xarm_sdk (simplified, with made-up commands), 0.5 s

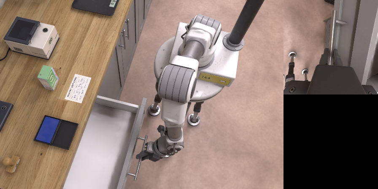R 433 -122 792, 19 -47 -86, -1 -88 48, 12. Camera 672 -64 1952, -41 -10 -91, -26 97 1
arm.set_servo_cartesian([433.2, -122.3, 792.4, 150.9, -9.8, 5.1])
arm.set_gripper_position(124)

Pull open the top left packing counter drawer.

arm.set_servo_cartesian([434.8, -120.9, 792.4, 151.6, -10.3, 5.0])
arm.set_gripper_position(315)
